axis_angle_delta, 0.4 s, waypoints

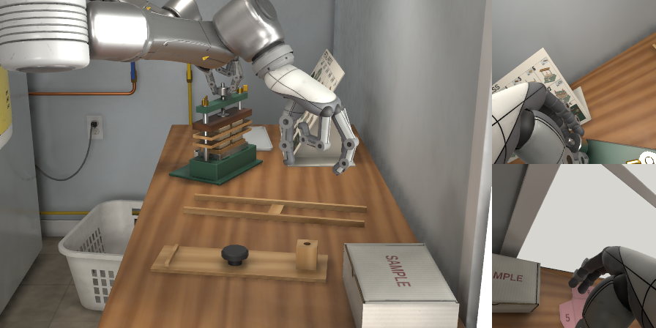R 702 -296 302, 0 0 -100, 86 -51 0, 66, tips 12 10 134, 26 92 136, 7 92 135, -11 44 71. L 547 556 229, -1 1 -100, -99 -14 1, 21, tips 15 -31 134, 25 -67 135, 5 -69 135, -11 -45 61. Base. Camera 584 -1364 639, 1 95 -31, 100 -1 0

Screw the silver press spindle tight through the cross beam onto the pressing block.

right position: 0.0 0.0 0.0; gripper: 6.6; thumb: 0.0 -0.1 0.0; middle: 0.0 0.0 0.0; ring: 0.0 0.0 0.0
left position: -0.1 0.3 0.0; rotation: -0.01 0.00 -1.00 34.5; gripper: 0.6; thumb: 0.3 -3.0 -1.2; index: -0.3 1.5 -0.6; middle: 0.0 1.6 -0.7; ring: 0.0 0.0 0.0
base: 0.0 0.0 0.0
